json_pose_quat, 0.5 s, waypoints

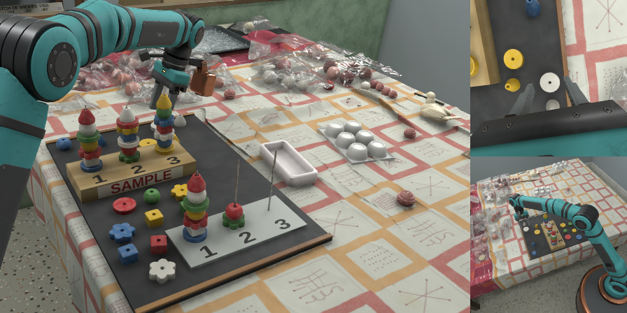R 564 666 66, -32 -11 -94, -30 95 0, 58. Camera 337 -487 636, 31 80 -52, 94 -33 7
{"arm": {"position": [0.564, 0.666, 0.066], "rotation": [0.170, 0.149, -0.974, 0.028], "gripper": 0.058}}

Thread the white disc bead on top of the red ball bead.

{"arm": {"position": [0.564, 0.667, 0.024], "rotation": [0.170, 0.149, -0.974, 0.027]}}
